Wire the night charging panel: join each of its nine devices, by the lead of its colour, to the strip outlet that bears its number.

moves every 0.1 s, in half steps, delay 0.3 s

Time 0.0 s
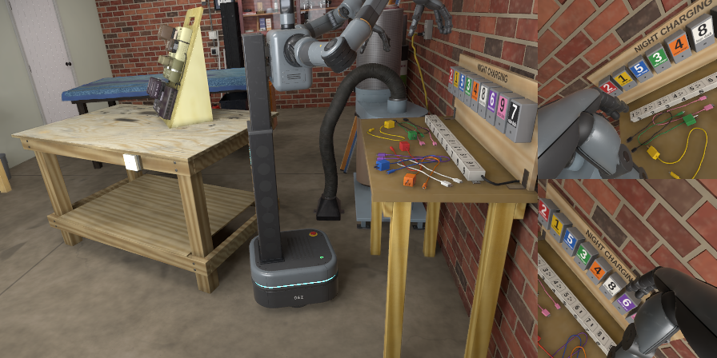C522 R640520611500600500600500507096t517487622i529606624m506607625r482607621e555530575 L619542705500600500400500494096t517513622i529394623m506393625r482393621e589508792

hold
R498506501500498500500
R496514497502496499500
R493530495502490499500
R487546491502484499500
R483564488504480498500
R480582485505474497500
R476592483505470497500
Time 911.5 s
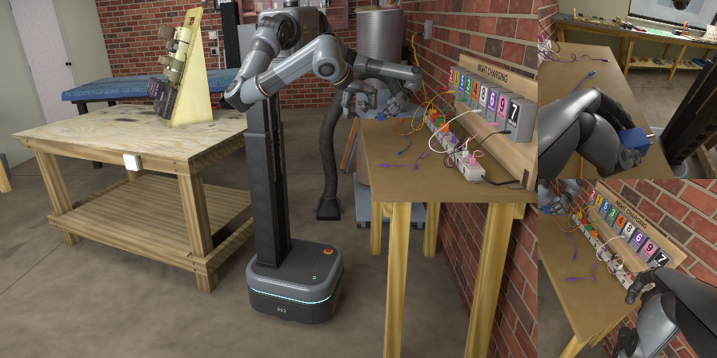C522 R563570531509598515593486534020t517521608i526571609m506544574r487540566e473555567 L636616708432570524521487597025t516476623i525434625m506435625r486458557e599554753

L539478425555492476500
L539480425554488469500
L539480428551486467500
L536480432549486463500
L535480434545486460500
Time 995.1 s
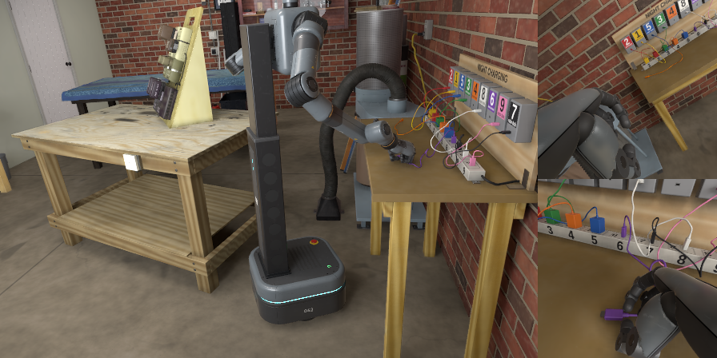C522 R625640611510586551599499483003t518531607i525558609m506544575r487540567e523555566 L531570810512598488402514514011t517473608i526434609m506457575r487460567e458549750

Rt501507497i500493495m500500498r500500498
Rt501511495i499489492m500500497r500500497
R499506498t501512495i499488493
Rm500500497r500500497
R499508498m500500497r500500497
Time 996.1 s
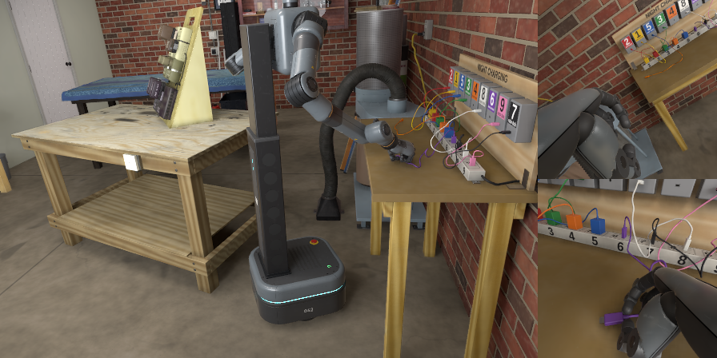C522 R625640611510585551599499483001t517532607i525555610m506544569r487540562e523555566 L531570810512598488402514514011t517473608i526434609m506457575r487460567e458549750

Rm500500497r500501497
hold
hold
Ri499488492m500501499r500501499
hold
R501508497
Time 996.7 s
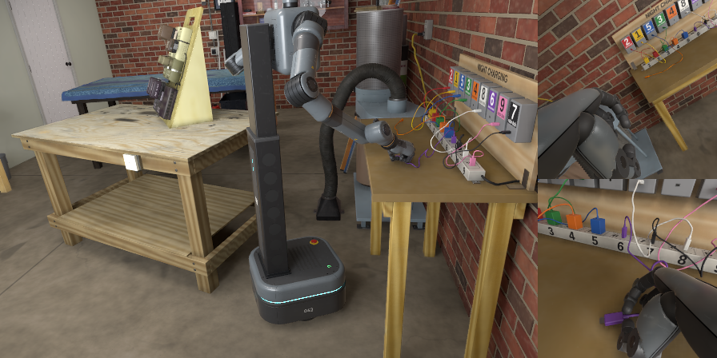C522 R625640611510585551599499483001t517532607i525555610m506544565r487542557e523555566 L531570810512598488402514514011t517473608i526434609m506457575r487460567e458549750

R500506496
R500498496499498498500
R499486498496496497500
R500470500495490494500
R500454500493484490500t502506498i499495497m500500499r500501500
R498444501489478487500t502503499i500497499
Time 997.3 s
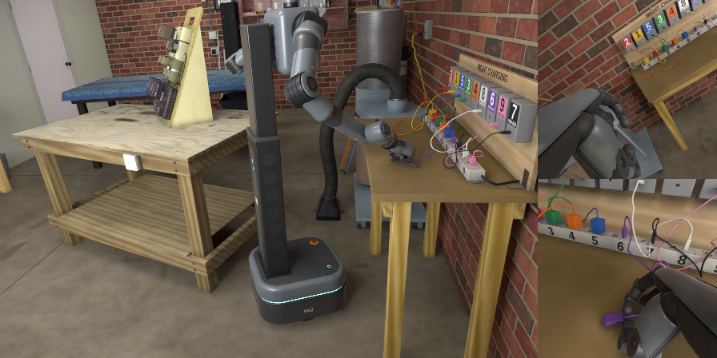C522 R625640611510585551599499484000t516533607i525554609m506545564r486542557e523554566 L531570810512598488402514514011t517473608i526434609m506457575r487460567e458549750

R500438500486472485500
R502438499485466483500t502504499
R504440498481462480500i500496498
R506450499479458479500t502505498i500495497
R509462500477456480500t502504499i500496498
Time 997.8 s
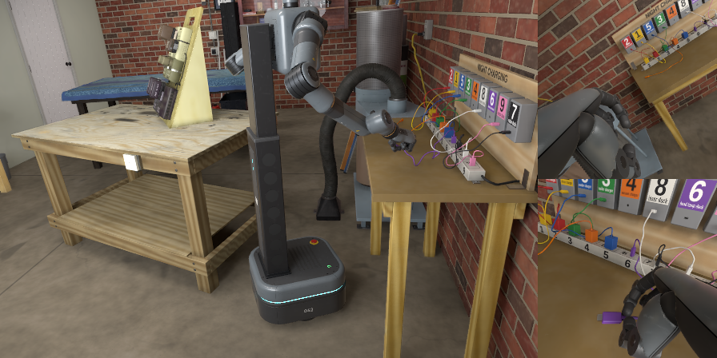C522 R625627611510589545599488501000t516536607i524550608m506545563r486543557e524545560 L531570810512598488402514514011t517473608i526434609m506457575r487460567e458549750

R513474498475452481500
R514482498472448483500
R515488495472448483500t502505498
R517490494472446483500i500495497
R517492494472446483500
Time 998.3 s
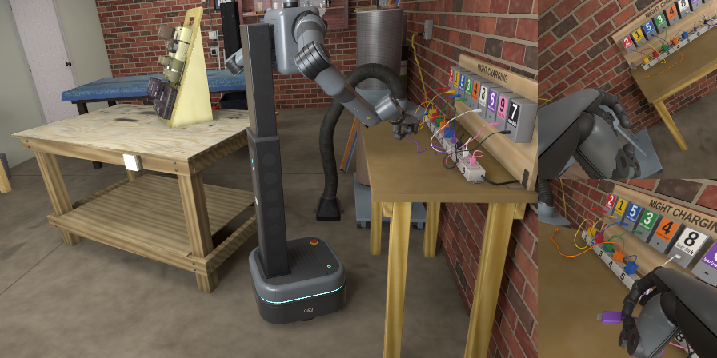C522 R627615610513595530586475543000t516536607i524550608m506545563r486543557e534529552 L531570810512598488402514514011t517473608i526434609m506457575r487460567e458549750

R518490496472446483500e559468503
R518490496472446484500i500495498
R519490493475444485500t502506498i500494497
R520490490477444484500t502507497i500493496
R522490490477444484500i500494496
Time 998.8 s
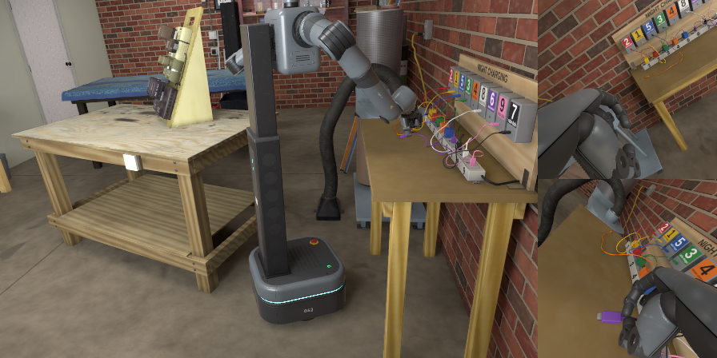C522 R631612609519598511549481585000t516536607i524550608m506545563r486543557e551517550 L531570810512598488402514514011t517473608i526434609m506457575r487460567e458549750

R522490491477444484500t502506498i500495497
R522490491477444484500t502507497i500494496
R522490491476444487500t502508497i500493496
R524488490477442489500t502509496i499492495
R524488490478442491500t502510495i499491494
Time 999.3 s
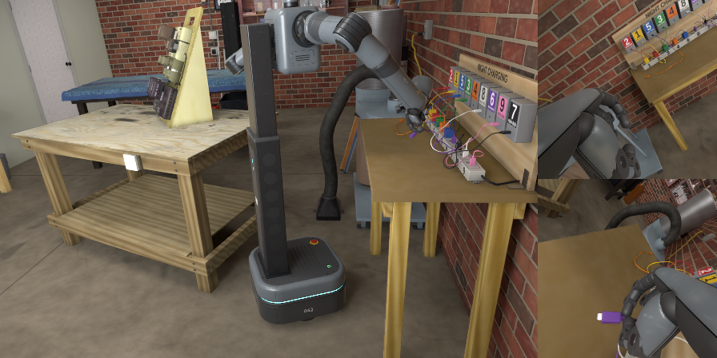C522 R638609606533594501491502600000t516536608i524550609m506545563r486543557e563513553 L531570810512598488402514514011t517473608i526434609m506457575r487460567e458549750

R526488490477442493500t502511495i499490493
R527488491475442494500t503512494i499489492
R527488491473444495500
R524488490472444498500
R525486492472444502500
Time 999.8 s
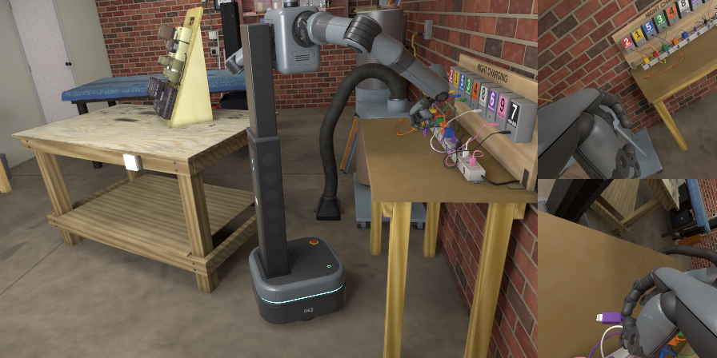C522 R644607604542591502446523581000t516537608i524550609m506545563r486543557e571516555 L531570810512598488402514514011t517473608i526434609m506457575r487460567e458549750

R527486491470444503500
R526488494469444504500
R526488494468446507500
R524488495466448508500
R524488495464448508500
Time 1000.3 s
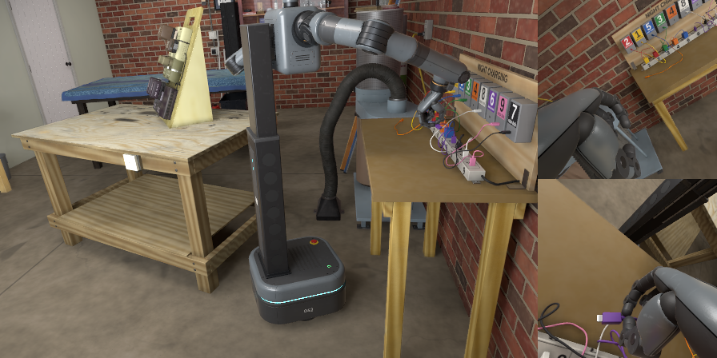C522 R652603601543590501413541528000t516537608i524550609m506545563r486543557e584519563 L531570810512598488402514514011t517473608i526434609m506457575r487460567e458549750

R525490497465450510500
R528490498463450511500
R533492495462452509500
R539496494461454506500
R543498493462458505500
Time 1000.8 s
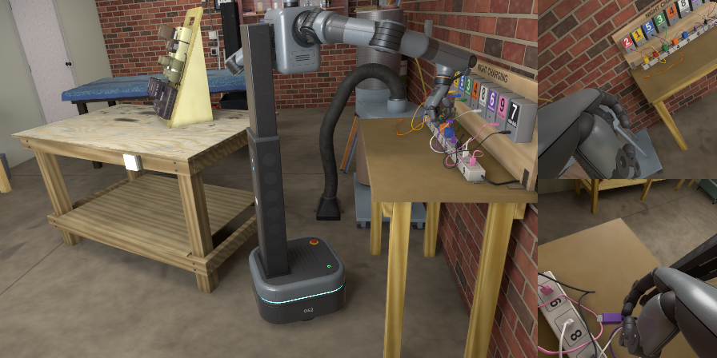C522 R658600599538592493410535476000t516537608i524550609m506545563r486543557e594519570 L531570810512598488402514514011t517473608i526434609m506457575r487460567e458549750

R542498495470464503500
R538500495476472501500
R527502496482480500500
R517502498490488498500
R508500498495494498500t502510495i499491493
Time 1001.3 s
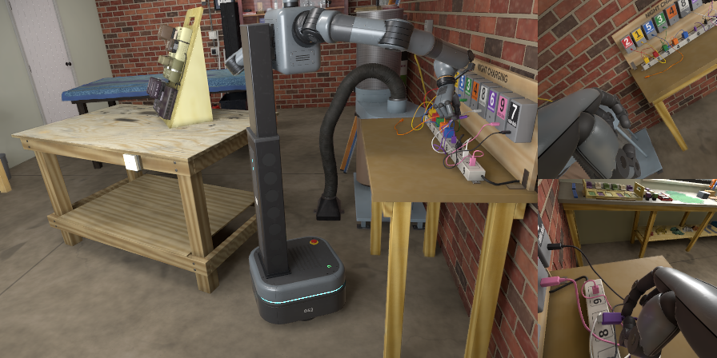C522 R670599597540589476429513431000t516537608i524550609m506545563r486543557e605520583 L531570810512598488402514514011t517473608i526434609m506457575r487460567e458549750

Rt502506497i499494496
Rt502505498
hold
hold
hold
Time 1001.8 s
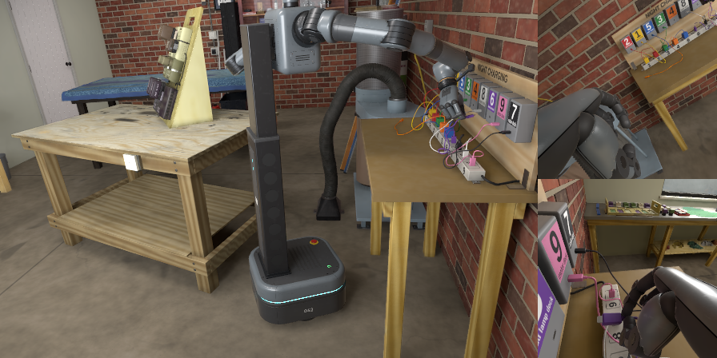C522 R673599596542587473435508425000t516537608i524550609m506545563r486543557e606520584 L531570810512598488402514514011t517473608i526434609m506457575r487460567e458549750

hold
hold
hold
hold
hold
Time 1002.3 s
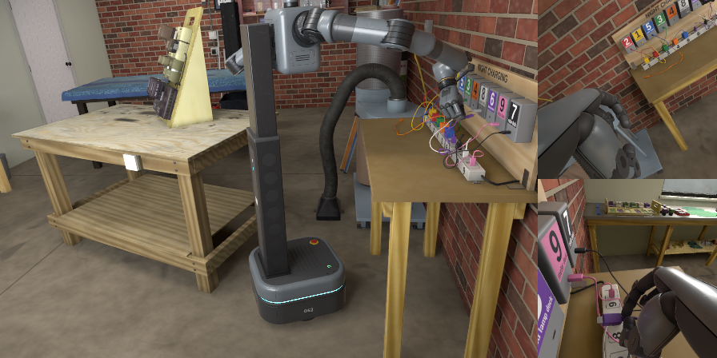C522 R673599596542587473435508425000t516537608i524550609m506545563r486543557e606520584 L531570810512598488402514514011t517473608i526434609m506457575r487460567e458549750

hold
hold
hold
hold
hold
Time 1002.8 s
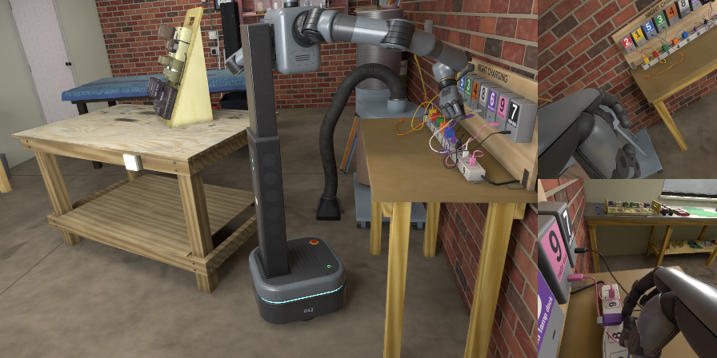C522 R673599596542587473435508425000t516537608i524550609m506545563r486543557e606520584 L531570810512598488402514514011t517473608i526434609m506457575r487460567e458549750

hold
hold
hold
hold
hold
R504502500504500503500
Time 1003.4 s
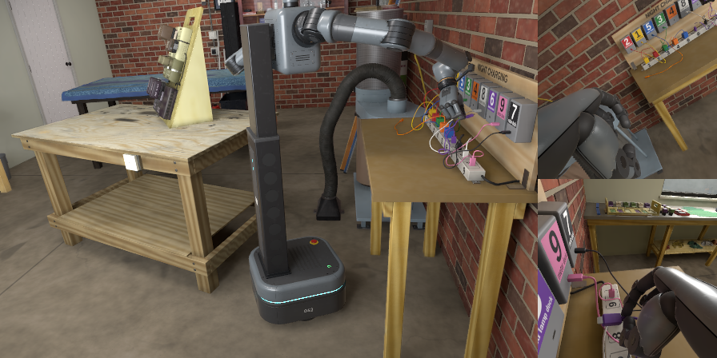C522 R673599596542587473435508425000t516537608i524550609m506545563r486543557e606520584 L531570810512598488402514514011t517473608i526434609m506457575r487460567e458549750

R509504500507502505500
R518506500510502506500
R522506500513502509500
R520506499512502507500
R513504500509500505500
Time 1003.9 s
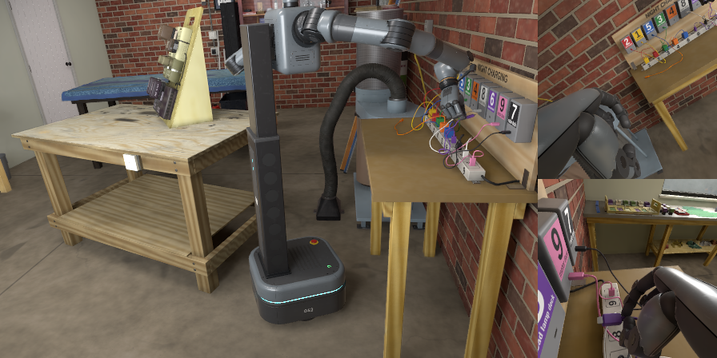C522 R674599596540588475434509425000t516537608i524550609m506545563r486543557e606520585 L531570810512598488402514514011t517473608i526434609m506457575r487460567e458549750

hold
hold
hold
hold
R504500498
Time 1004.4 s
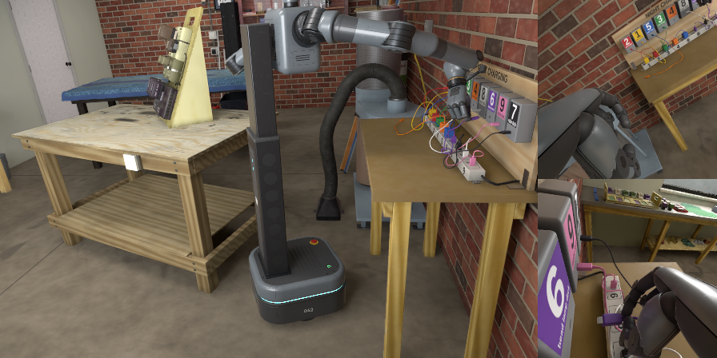C522 R678601597535592482433512427000t516537608i524550609m506545563r486543557e608521587 L531570810512598488402514514011t517473608i526434609m506457575r487460567e458549750

R507502497
R513502496
R518500496498500501500
R522500494
R522500494
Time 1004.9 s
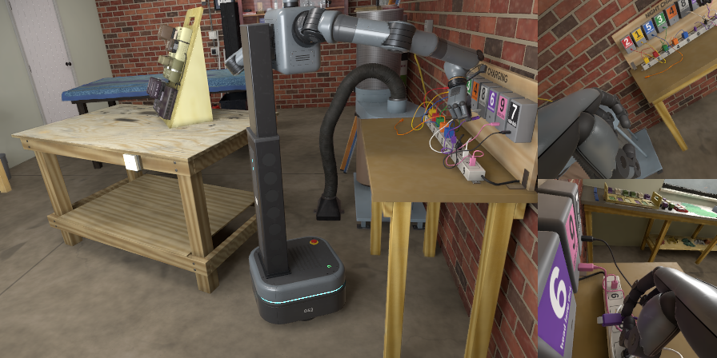C522 R679601596535592482433512427000t516537608i524550609m506545563r486543557e608522588 L531570810512598488402514514011t517473608i526434609m506457575r487460567e458549750

R516500497
R510500497
hold
hold
hold
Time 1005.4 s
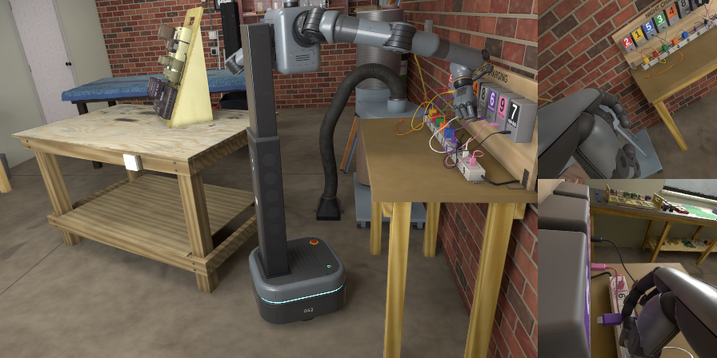C522 R685601595535592482433511427000t516537608i524550609m506545563r486543557e610523593 L531570810512598488402514514011t517473608i526434609m506457575r487460567e458549750

R504498500
R507498501
R507498501
R506498499
R506496499
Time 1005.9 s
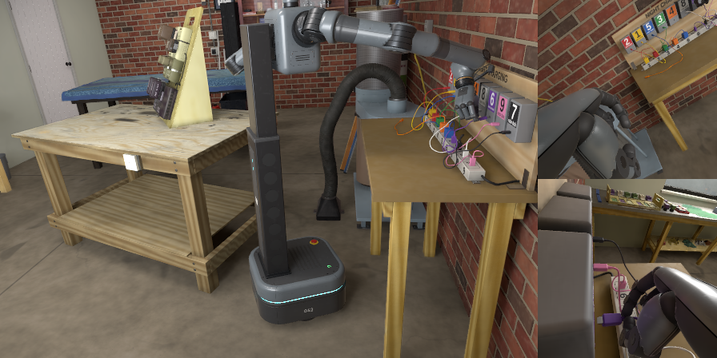C522 R685601595535592482433511427000t516537608i524550609m506545563r486543557e610523593 L531570810512598488402514514011t517473608i526434609m506457575r487460567e458549750

R504492498
R504490500t503507497
R504490500t503508496i500492495
R504490500t503509496i499491494
R504492500t503510495
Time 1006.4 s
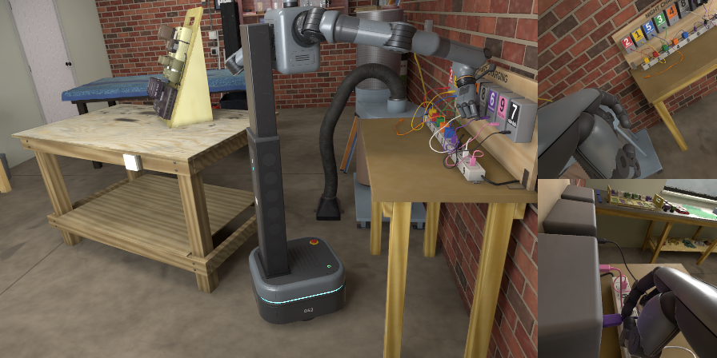C522 R686600595535592482433511426000t515537608i524550609m506545563r486543557e611522594 L531570810512598488402514514011t517473608i526434609m506457575r487460567e458549750

R504494500t504511495i499489493
Rt504511494i499489492
hold
hold
R507500501t505514492i499486489
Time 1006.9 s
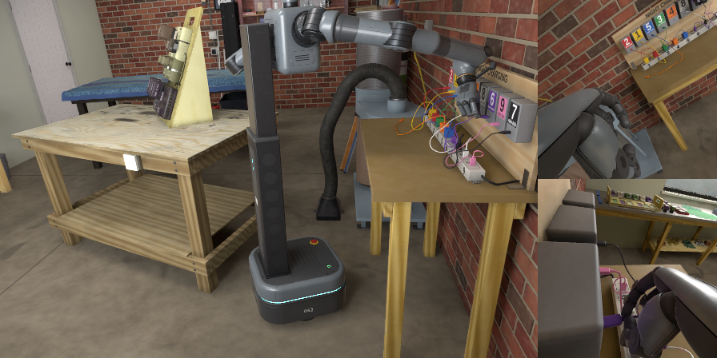C522 R686598595535592482433511427000t515538608i524550609m506545563r486543557e611522594 L531570810512598488402514514011t517473608i526434609m506457575r487460567e458549750

R511500499t505515492i499485489
R513500498
R513500500t505515492
hold
hold
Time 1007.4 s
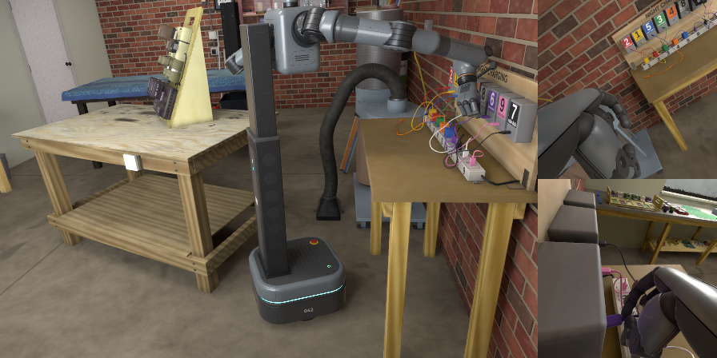C522 R687598595535592481433511427000t514539607i524550609m506545563r486543557e611522595 L531570810512598488402514514011t517473608i526434609m506457575r487460567e458549750

hold
hold
R505500502
R503500501t505513493i499485489
R500500500498500496500
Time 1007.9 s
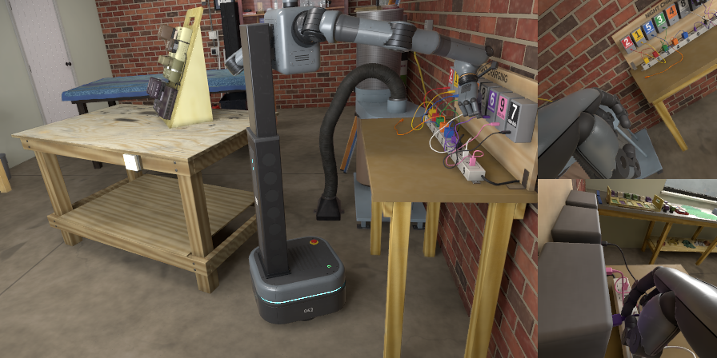C522 R688598595535592481433511427000t514539607i524550610m506545563r486543557e612522595 L531570810512598488402514514011t517473608i526434609m506457575r487460567e458549750

R498502501497500493500t505511494i499487490
R498500501497500493500
R498500501497500493500t504509495i499489492
Rt504506497i499492494
R500498500499500498500t504504498i500493495
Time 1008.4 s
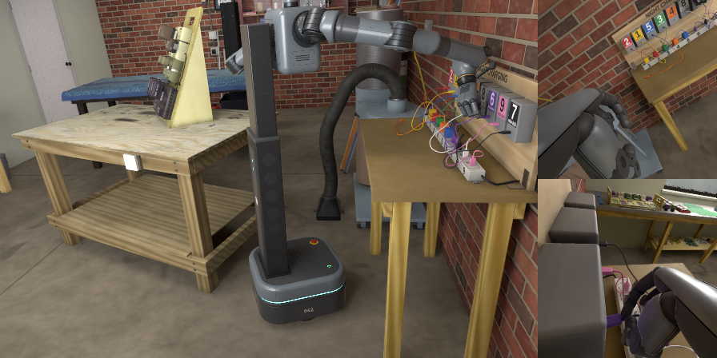C522 R688598595538590480433512426000t514539607i524550610m506545563r486543557e611522594 L531570810512598488402514514011t517473608i526434609m506457575r487460567e458549750

R500498500
hold
hold
Rt503501499i500499497m500500503r500499502
Rt503493500i501509499m500500506r500497506
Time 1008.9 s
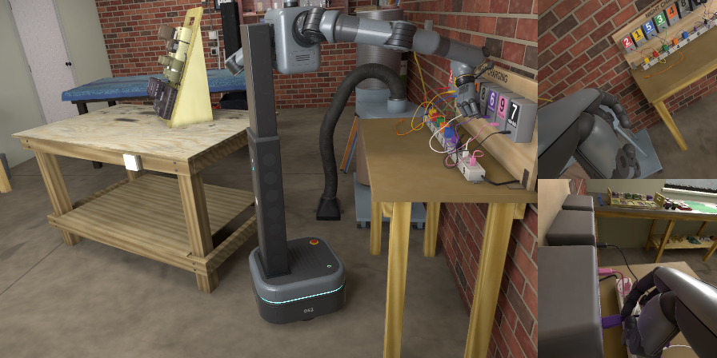C522 R687598595541589479433513426000t514539607i524550610m506545563r486543557e611521593 L531570810512598488402514514011t517473608i526434609m506457575r487460567e458549750

Rt503488501i502516500m500497509r500499506
Rt502487502i501516501m500499508r500498507
Rt501491501m500500506r500499505
Rt501495500i500503500r500499504
Rm500501502
Rt500500499
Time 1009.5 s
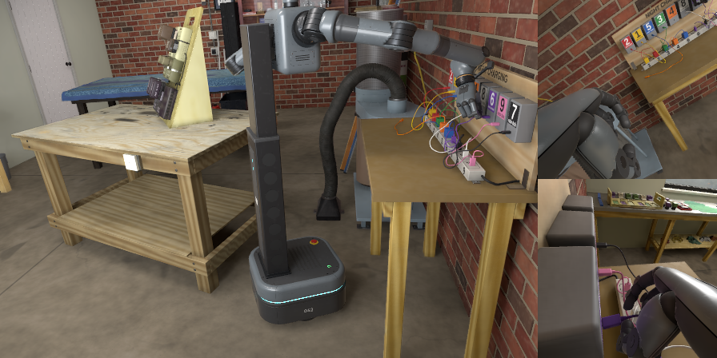C522 R687598595541589479433513426009t516528608i526566609m506543572r487541564e611521593 L531570810512598488402514514011t517473608i526434609m506457575r487460567e458549750

hold
R498500501t500501500
R495496503
R490492503
R482484504
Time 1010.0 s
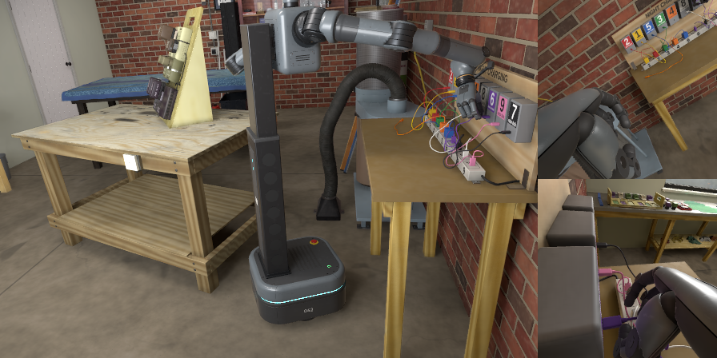C522 R688598595541589479433513426014t517525608i526567609m506544575r487540567e611521593 L531570810512598488402514514011t517473608i526434609m506457575r487460567e458549750

R477478507
R473476509
R473476509
R479482508
R487488506
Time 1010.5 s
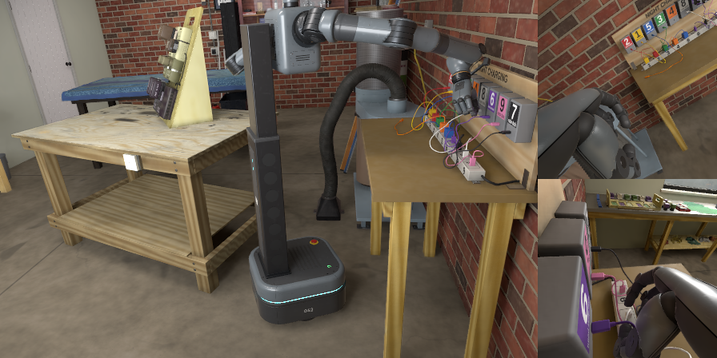C522 R683594596541589479434513426013t518526608i526567609m506544575r487540567e609519589 L531570810512598488402514514011t517473608i526434609m506457575r487460567e458549750

R495494503
hold
hold
R494500501t500502500i500498500
R486500502t500504499i500496499m500500499r500500499
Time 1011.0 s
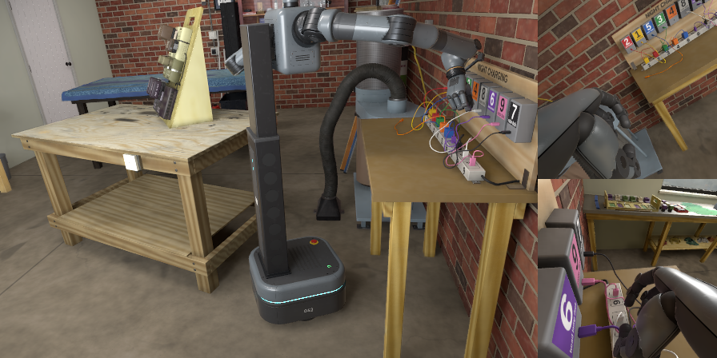C522 R679591597541589479433513426013t518526608i526567609m506544575r487540567e607516585 L531570810512598488402514514011t517473608i526434609m506457575r487460567e458549750

R475498503t500502500i500499500m500499500r500500499
R465498506t500504498i500496498m500500499
R455498508t500499500i500501500m500500501r500500501
R452496510r500500501
R455496508
R461498508
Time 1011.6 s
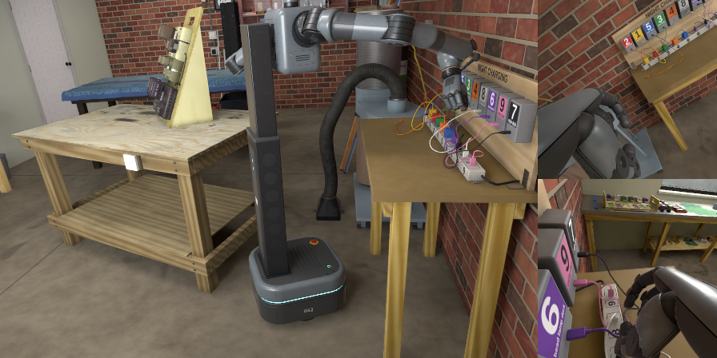C522 R673590599541589479434513426008t518529607i525563608m506544574r487540566e604515581 L531570810512598488402514514011t517473608i526434609m506457575r487460567e458549750

R471500505
R482500504
R492500502
hold
hold
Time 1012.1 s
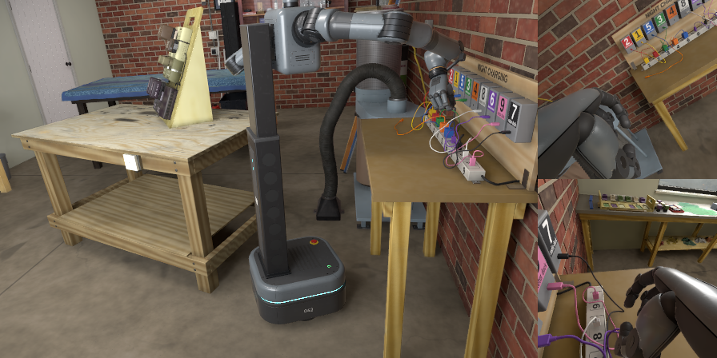C522 R663590600541589479434513426010t518527607i526565609m506544575r487540567e601514577 L531570810512598488402514514011t517473608i526434609m506457575r487460567e458549750

hold
B500500503
B500500513
B500500529
R500498504 L498500501 B500500545
R501498506 B500500557
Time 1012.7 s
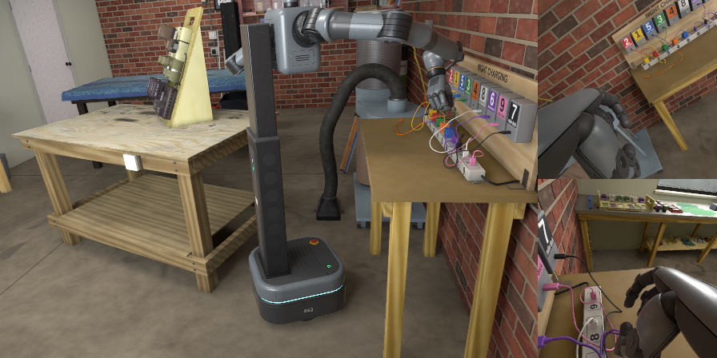C522 R662590601540589479433513426010t518527607i526565609m506544575r487540567e601514576 L531570810512598488402514514011t517473608i526434609m506457575r487460567e458549750

L496502502 B500500564
B500500570
R500500500 L497500499 B500500573
R500500500 B500500574
B500500570
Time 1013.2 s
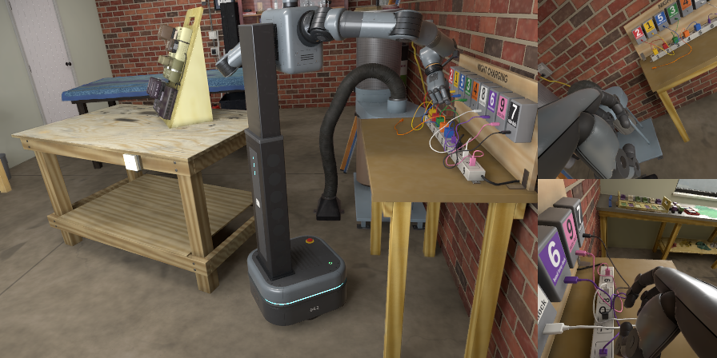C522 R673590631544589487449513415010t518527607i526565609m506544575r487540567e620514598 L504570811514598490401514495011t517473608i526434609m506457575r487460567e443549735

B500500563
B500500553
B500500542
R500500496 L502498499 B500500528
L504498500 B500500513
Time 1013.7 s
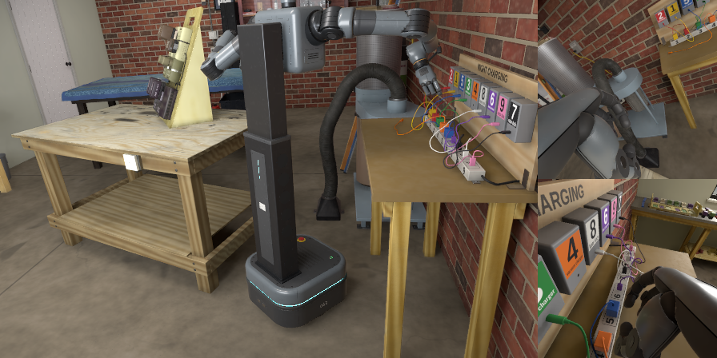C522 R679590674546589499472513405010t518527607i526565609m506544575r487540567e635514627 L469570804517598494406514470011t517473608i526434609m506457575r487460567e429549716

R502500495
hold
hold
L500500500
hold
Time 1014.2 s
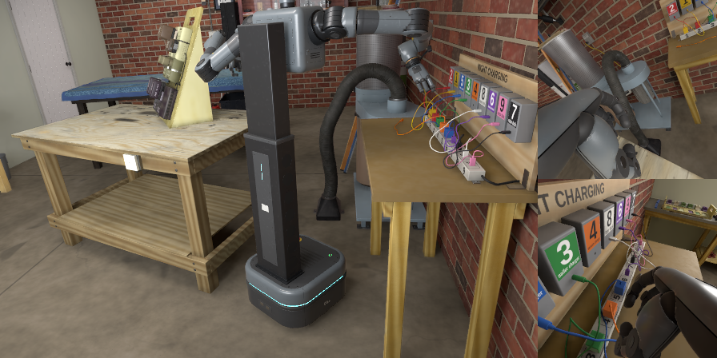C522 R678589685546589502479513403010t518527607i526565609m506544575r487540567e638513633 L460570800517598495408514463011t517473608i526434609m506457575r487460567e427549712

hold
hold
R497504508500496500500
R496510520500492500500
R491516537499488498500
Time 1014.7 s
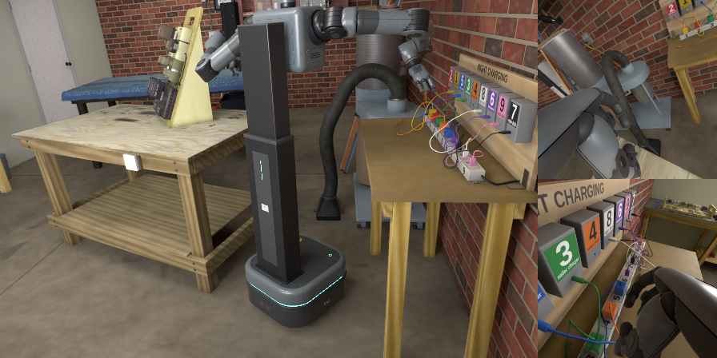C522 R678589685546589502479513403010t518527607i526565609m506544575r487540567e638513633 L461570800517598495408514463011t517473608i526434609m506457575r487460567e427549712

R488524553499482498500
R483532570501474497500
R480538583501468497500
R477542591501466497500
R476544594501464497500
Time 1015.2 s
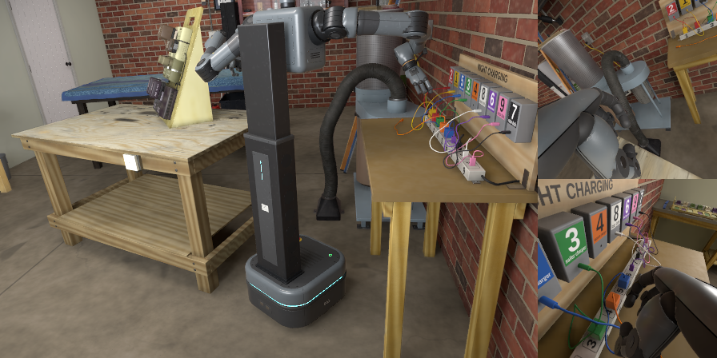C522 R676593692546589506488512401010t518527607i526565609m506544575r487540567e638516638 L461570800517598495408514463011t517473608i526434609m506457575r487460567e427549712

R476544594501464497500
R477544595501464497500
R477544595501464497500
R478544593500464496500
R481544589500466496500
